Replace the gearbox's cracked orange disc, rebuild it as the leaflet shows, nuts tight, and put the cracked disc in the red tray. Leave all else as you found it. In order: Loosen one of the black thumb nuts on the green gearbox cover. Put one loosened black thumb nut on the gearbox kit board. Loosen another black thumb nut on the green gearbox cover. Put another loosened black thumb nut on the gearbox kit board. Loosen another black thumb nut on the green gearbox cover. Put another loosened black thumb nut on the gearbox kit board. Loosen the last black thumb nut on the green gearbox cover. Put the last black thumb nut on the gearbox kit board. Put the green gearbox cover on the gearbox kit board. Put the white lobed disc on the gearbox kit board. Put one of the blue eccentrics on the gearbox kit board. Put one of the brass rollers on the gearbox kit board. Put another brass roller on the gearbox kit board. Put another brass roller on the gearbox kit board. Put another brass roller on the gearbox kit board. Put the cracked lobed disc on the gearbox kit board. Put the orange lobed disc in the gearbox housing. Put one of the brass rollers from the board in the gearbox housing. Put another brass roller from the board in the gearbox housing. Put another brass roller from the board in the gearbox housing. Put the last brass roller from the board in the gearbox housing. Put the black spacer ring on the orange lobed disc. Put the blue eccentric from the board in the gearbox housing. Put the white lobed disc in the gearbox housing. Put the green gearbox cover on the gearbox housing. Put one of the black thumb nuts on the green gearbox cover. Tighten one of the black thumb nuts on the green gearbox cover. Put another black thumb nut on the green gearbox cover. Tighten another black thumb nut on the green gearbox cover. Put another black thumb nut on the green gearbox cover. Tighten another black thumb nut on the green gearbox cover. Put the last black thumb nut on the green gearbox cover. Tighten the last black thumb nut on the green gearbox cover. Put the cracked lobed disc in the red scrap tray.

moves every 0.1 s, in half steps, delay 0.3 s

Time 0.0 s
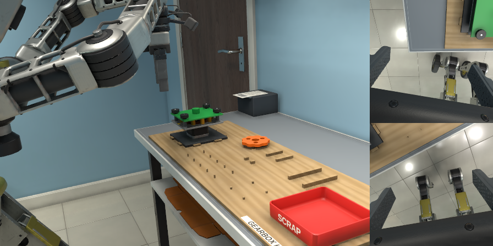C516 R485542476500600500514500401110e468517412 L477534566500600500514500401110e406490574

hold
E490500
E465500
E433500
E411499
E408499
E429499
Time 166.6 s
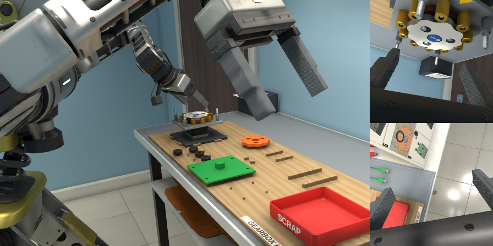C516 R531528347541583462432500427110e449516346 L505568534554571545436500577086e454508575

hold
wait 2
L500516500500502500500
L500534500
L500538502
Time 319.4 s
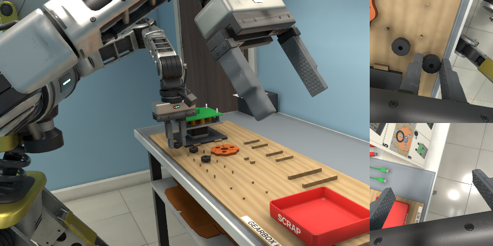C516 R531527347541583462432500426110e449516346 L489582495500600500407500463025e467510561

L513398515500478500500e472460505
L523424525500462500500e476472507
L533460533500446500500e484486509
L538490540500436500500e490494510
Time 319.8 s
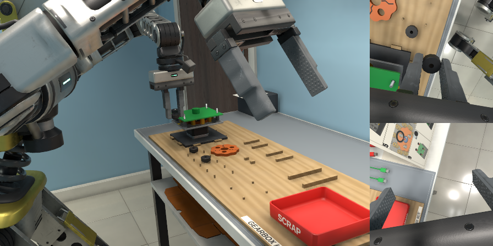C516 R531528347541583462432500427110e449516345 L491560497500600500412500453025e461500563

L540500542500434500500e490498510
L540500542500434500500e492498508
L538500542500432500500
L538500544502432500500
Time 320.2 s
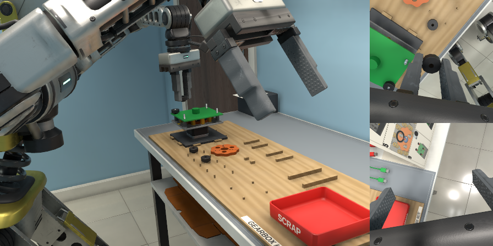C516 R531528347541583462432500427110e449516345 L499557506500600499442500418025e458498565

L540502544502432500500
L540500542500434500500e496498502
L540500542500434500500e496496500
L540500542500434498500e500498498
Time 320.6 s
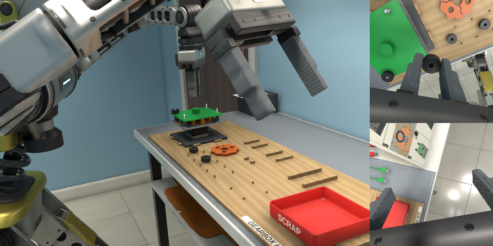C516 R531528347541583462432500426110e449516345 L508557515500600500489500401025e457499566

L538500542500434498500e502500498
L536502540500438500500e504500496
L533508533500444500500
L523518525502460500500
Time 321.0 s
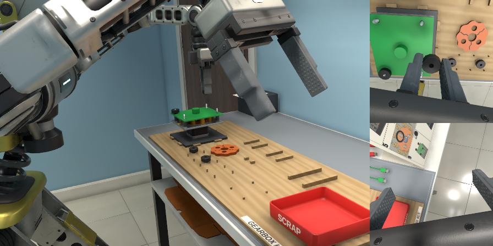C516 R531528347541583462432500426110e449516346 L516557524500600499537499407025e457498566

L511530515502478500500
L504528504500492500500
L502514500
L502502500500500498500
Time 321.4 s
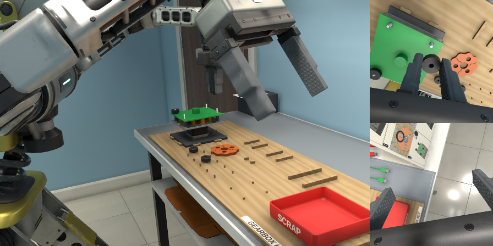C516 R531528347541583462432500426110e449516345 L520561528500600500559500419025e459500565

L500500500
hold
hold
L500520500
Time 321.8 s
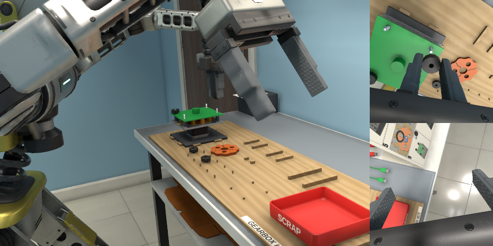C516 R531528347541583462432500427110e449516345 L520563528500600500560500420025e459500566

L500538500
L500538500
L500524500
L500516500
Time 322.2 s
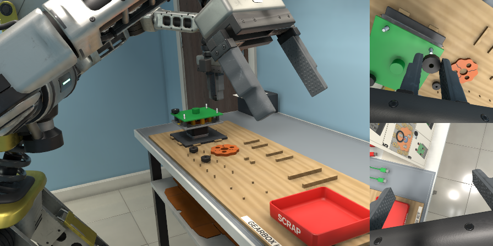C516 R531528347541583462432500427110e449516345 L520567528500600500560500420025e460502566

L500514500
L500516500
L500516500e502500496
L500510500
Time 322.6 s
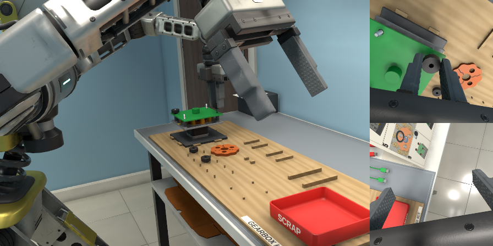C516 R531528347541583462432500427110e449516345 L520571528500600500560500420025e460504566

L500502500
hold
hold
L500502500500546500500
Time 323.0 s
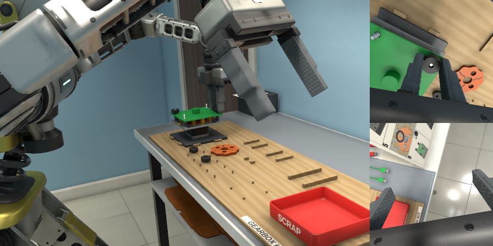C516 R531527347541583462432500426110e449516346 L520573528501600500560499420024e460504566

L500502500500592500500
L500502500500612500500e504514506
L500502500502614500500
L500502500502612500500
L500502500500612500500e502512504
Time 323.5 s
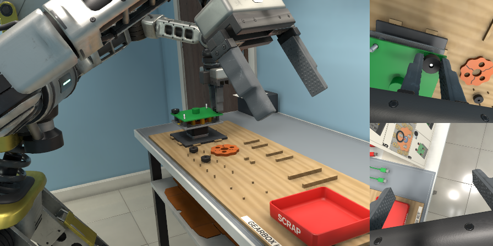C516 R531527347541583462432500426110e449516346 L520573528500600499511499401024e461506567

L500502500500612500500
L500502500500614500500
L500502502500614500500e502512504
L500502502500612500500
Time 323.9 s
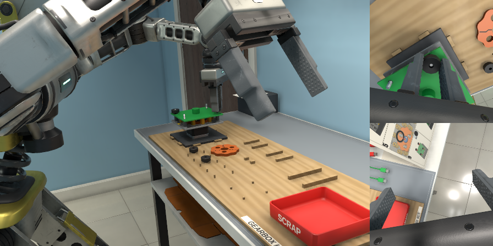C516 R531528347541583462432500427110e449516345 L520573528500600500442500418024e461509569

L500502502502612500500
L500502502500612500500e502510502
L500502502500612500500
L500502502500614500500
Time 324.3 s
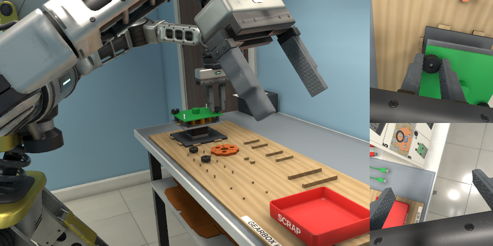C516 R531528347541583463432500427110e449516346 L520573528500600500401500488024e462512570

L502502502500614500500e502510502
L502502502500612500500
L502502500500612500500
L502502500500612498500e500504502
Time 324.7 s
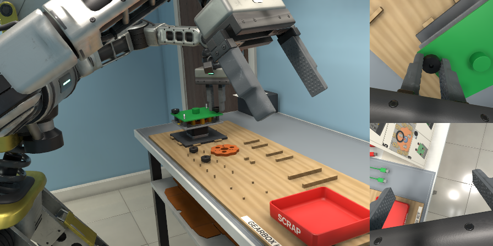C516 R531527347541583462432500426110e449516346 L520573528500600499431500573023e462514570

L502502500500612498500
L502502500500606500500
L502502500500568500500
hold
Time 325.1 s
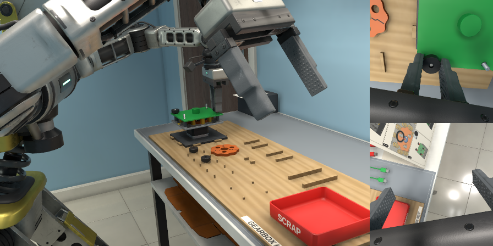C516 R531527347541583462432500426110e449516346 L520573528500600500496500600023e462516571

hold
hold
L502502500500496500515
L502502500500484500511
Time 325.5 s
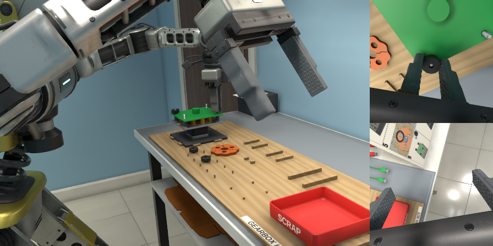C516 R531528347541583462432500427110e449516345 L520573528500600500536500593023e462517571

L502502500500444498500e500492498
L500500498500402498500
L500498498500384500500e498488498
L500500500500382500500
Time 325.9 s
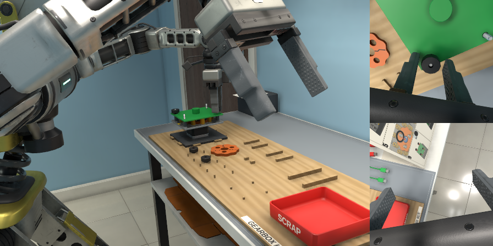C516 R531528347541583462432500427110e449516346 L521573528500600500519500598034e462517571

L500498500500380500500e498484496
L498500500500380500500
L500500500500380500500
L500500500500380500500e500490496
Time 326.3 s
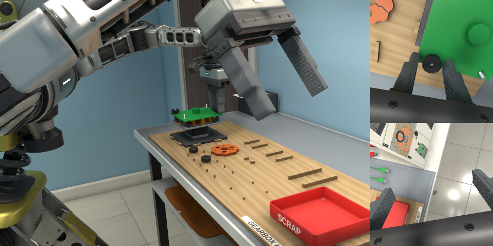C516 R531528347541583462432500427110e449516345 L520573528500600500429500570034e462514570

L500500500500380500500
L500500500500382500500e498486496
L500500500500382500500
L500500500500380500500e498484494
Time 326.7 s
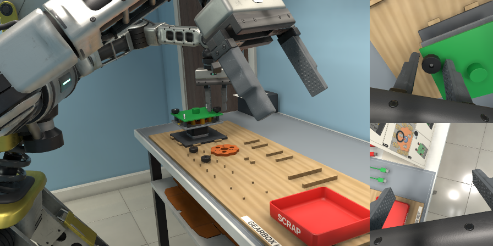C516 R531528347541583462432500426110e449516346 L520573528500600500400500501034e462512570

L500500500500380500500
L500500500500380500500
L500500500500380500500e498486494
L500500500500382500500
